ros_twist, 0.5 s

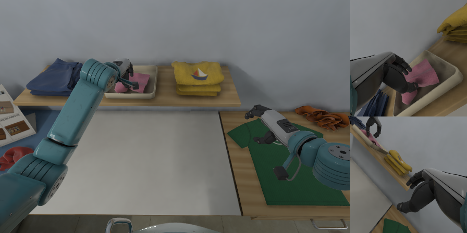R 400 -250 377, 48 13 -87, 83 23 50, 59, tips 15 10 124, 21 84 125, 4 84 125. L 621 182 399, 38 0 -93, -93 2 -38, 37, tips 15 -21 124, 21 -73 125, 4 -73 125. Base. Head 0 50. Camera 94 0 793, 65 0 -76, 0 -100 0

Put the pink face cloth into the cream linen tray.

right_twist: {linear: {x: 0.000, y: 0.000, z: 0.000}, angular: {x: 0.00, y: 0.00, z: 0.00}}
right_gripper: {position: 0.060}
right_thumb: {thumb_x: 0.000, thumb_y: 0.000, thumb_z: 0.000}
right_index: {index_x: 0.000, index_y: 0.000, index_z: 0.000}
right_middle: {middle_x: 0.000, middle_y: 0.000, middle_z: 0.000}
left_twist: {linear: {x: -0.019, y: 0.014, z: 0.069}, angular: {x: -0.01, y: -0.10, z: -0.03}}
left_gripper: {position: 0.037}
left_thumb: {thumb_x: 0.000, thumb_y: 0.000, thumb_z: 0.000}
left_index: {index_x: 0.000, index_y: 0.000, index_z: 0.000}
left_middle: {middle_x: 0.000, middle_y: 0.000, middle_z: 0.000}
cmd_vel: {linear: {x: 0.000, y: 0.000}, angular: {z: 0.000}}
head: {pan: 0.00, tilt: 0.00}
